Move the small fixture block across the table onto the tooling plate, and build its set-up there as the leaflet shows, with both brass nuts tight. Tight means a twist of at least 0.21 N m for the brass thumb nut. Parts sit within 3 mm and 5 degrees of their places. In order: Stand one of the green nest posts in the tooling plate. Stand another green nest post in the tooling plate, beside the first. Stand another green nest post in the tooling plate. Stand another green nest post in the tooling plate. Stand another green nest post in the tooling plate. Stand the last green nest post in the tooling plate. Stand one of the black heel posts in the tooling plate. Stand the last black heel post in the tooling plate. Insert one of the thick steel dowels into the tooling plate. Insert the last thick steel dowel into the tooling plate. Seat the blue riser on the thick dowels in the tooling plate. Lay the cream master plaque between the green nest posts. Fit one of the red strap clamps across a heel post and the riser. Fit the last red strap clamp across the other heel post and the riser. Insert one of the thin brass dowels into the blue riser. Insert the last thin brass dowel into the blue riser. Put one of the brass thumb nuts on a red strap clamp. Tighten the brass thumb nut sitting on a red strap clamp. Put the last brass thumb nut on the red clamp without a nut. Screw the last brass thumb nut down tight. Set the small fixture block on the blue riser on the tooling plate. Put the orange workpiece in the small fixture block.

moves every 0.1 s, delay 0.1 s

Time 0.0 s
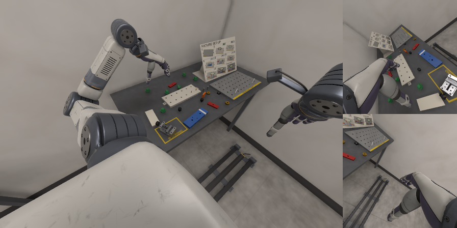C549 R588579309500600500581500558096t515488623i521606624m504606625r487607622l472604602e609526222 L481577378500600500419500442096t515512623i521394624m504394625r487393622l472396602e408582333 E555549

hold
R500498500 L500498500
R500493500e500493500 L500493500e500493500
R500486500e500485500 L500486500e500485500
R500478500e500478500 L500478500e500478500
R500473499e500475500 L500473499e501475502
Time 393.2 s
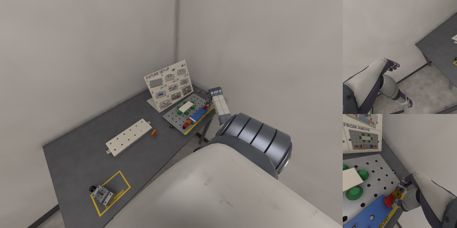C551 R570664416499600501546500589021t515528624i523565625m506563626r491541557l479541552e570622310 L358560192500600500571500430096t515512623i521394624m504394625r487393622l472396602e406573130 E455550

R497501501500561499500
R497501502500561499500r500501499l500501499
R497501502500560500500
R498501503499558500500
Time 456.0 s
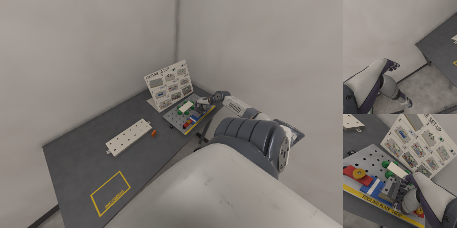C551 R551662396499600500430500572046t514516624i523577626m506577625r490543555l478542551e600597307 L358560192500600500571500430096t515512623i521394624m504394625r487393622l472396602e406573130 E455550

R500500500498500502500
R500500501498500502500
R500500500498500503500
R500501500
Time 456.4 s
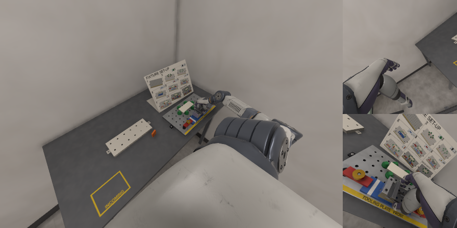C551 R551663396496600497431499572046t514516624i523577626m506577625r490543555l478542551e600597307 L358560192500600500571500430096t515512623i521394624m504394625r487393622l472396602e406573130 E455550

R500503500499500502500
R500504500
R500504499
hold
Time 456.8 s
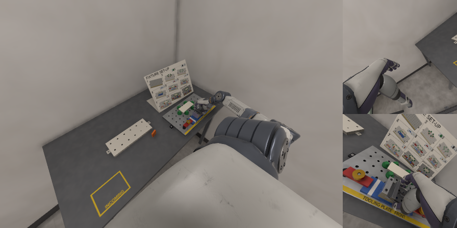C551 R550664396494600495431499572046t514516624i523577626m506577625r490543555l478542551e599599308 L358560192500600500571500430096t515512623i521394624m504394625r487393622l472396602e406573130 E455550

Rt505536489i499480495
R500498500
hold
hold
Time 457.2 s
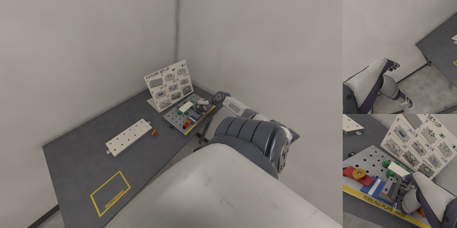C551 R550665396494600495431499572046t514516624i524576625m506577625r490543555l478542551e599599307 L358560192500600500571500430096t515512623i521394624m504394625r487393622l472396602e406573130 E455550

R500501500
R500504500
R500506500
R500507500t503528494i499485497m500487497
Rt501510499i500495499m500495499
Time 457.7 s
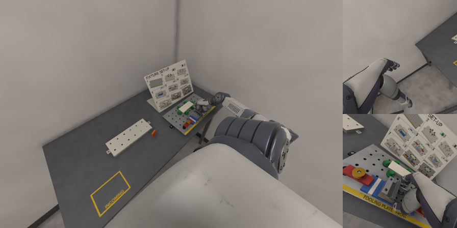C551 R551666396494600495431499572046t515516624i524576625m506577625r490543555l478542551e598600308 L358560192500600500571500430096t515512623i521394624m504394625r487393622l472396602e406573130 E455550

Rt500499500i500501500m500501500
Rt500497500i500503500m500503500
Rt500496500i500505500m500505500
R500501499t500489500i500511500m500511500r500498504l500498504
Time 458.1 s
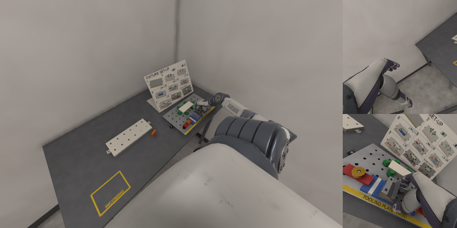C551 R551667396494600496431499572050t515513625i524578625m506579625r490543555l478542551e598600308 L358560192500600500571500430096t515512623i521394624m504394625r487393622l472396602e406573130 E455550

Rt500493500i499508500m500508500l500499503
Rt500497500i499503500m500503500r500498509l501498506
Rl500500503
Ri500499500r500499506l500500503
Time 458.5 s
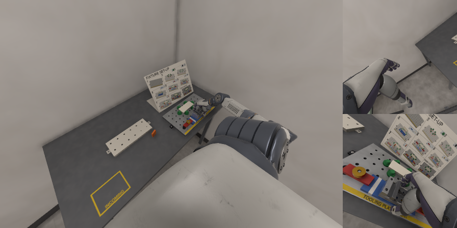C551 R550667396494600496431499572067t515506625i524587626m506588625r490541560l478540554e598600308 L358560192500600500571500430096t515512623i521394624m504394625r487393622l472396602e406573130 E455550

Rt500501500r500500506l500500502
Rr500500506
hold
Rl501500501
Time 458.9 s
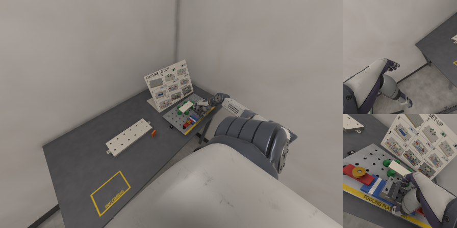C551 R551667396494600496431499572065t515507625i523586626m506587626r490540569l478540558e598600308 L358560192500600500571500430096t515512623i521394624m504394625r487393622l472396602e406573130 E455550

Rr500500502
Rl500499501
Rr500500501l500499501
hold
Rr500500499
hold
Rr500500498
Rr500501498
Rr500501497
Rr499501496
Rr499501496
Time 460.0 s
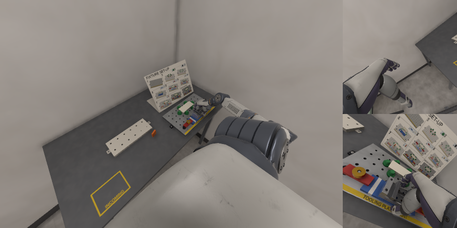C551 R550667396494600496431499572065t515507625i523586626m506587626r490541568l479539560e598600308 L358560192500600500571500430096t515512623i521394624m504394625r487393622l472396602e406573130 E455550

hold
Rr500500498
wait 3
Rr501499499
hold
Rr501499500
Rr500499501
hold
Rr500500501
Rr500500501
hold
hold
